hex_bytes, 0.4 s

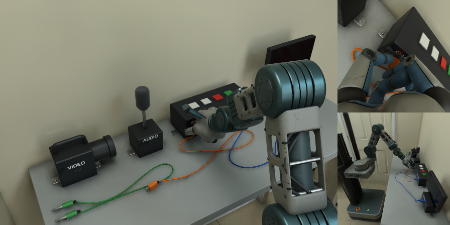R 87 728 874, -27 68 68, 92 -4 40, 14, tips 0 -13 154, -18 0 125, 0 20 158, 22 0 95. Base. Camera 785, -1 60 80, 100 2 0

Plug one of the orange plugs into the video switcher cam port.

7DB80381B8DDA1F797FFF800800800800800800800800800800800800800800800
